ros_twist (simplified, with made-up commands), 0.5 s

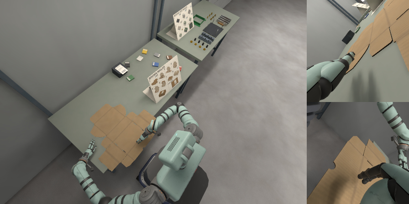R 360 -52 817, 8 -2 -100, 21 98 0, 81, tips 13 -11 103, 18 90 104, 3 90 105. L 617 278 781, 21 -22 -95, -48 82 -30, 25, tips 47 -87 62, 22 -121 81, 4 -129 86. Base. Camera 203 233 2045, 22 -44 -87, -78 -61 11

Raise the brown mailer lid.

right_twist: {linear: {x: -0.021, y: 0.048, z: -0.054}, angular: {x: 0.00, y: -0.10, z: 0.35}}
right_gripper: {position: 0.081}
right_thumb: {thumb_x: 0.000, thumb_y: 0.000, thumb_z: 0.000}
right_index: {index_x: 0.000, index_y: 0.000, index_z: 0.000}
right_middle: {middle_x: 0.000, middle_y: 0.000, middle_z: 0.000}
left_twist: {linear: {x: 0.029, y: -0.036, z: -0.042}, angular: {x: -0.02, y: -0.02, z: -0.05}}
left_gripper: {position: 0.025}
left_thumb: {thumb_x: 0.000, thumb_y: 0.000, thumb_z: 0.000}
left_index: {index_x: 0.000, index_y: 0.000, index_z: 0.000}
left_middle: {middle_x: 0.000, middle_y: 0.000, middle_z: 0.000}
cmd_vel: {linear: {x: 0.000, y: 0.000}, angular: {z: 0.000}}
